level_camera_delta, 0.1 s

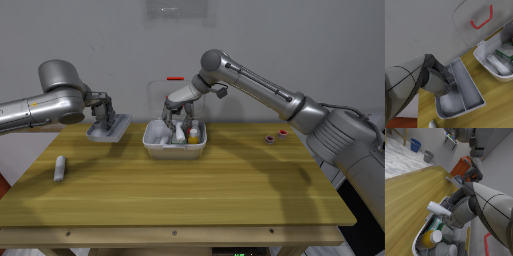R -49 376 506, -10 99 -2, -98 -10 -14, 15, tips 16 33 135, 26 63 135, 7 64 136, -11 44 70. L -289 382 526, 0 100 0, -1 0 -100, 0, tips 17 -42 134, 26 -56 135, 7 -58 135, -12 -47 60. Base. Head 5 37. Camera 1274, 0 60 80, 100 0 0

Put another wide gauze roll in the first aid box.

R462508528501508501498t500501499i500499500m500499500r500500499 L500500500t497488496i498507497m500505498r500501500 B500500500 E500500
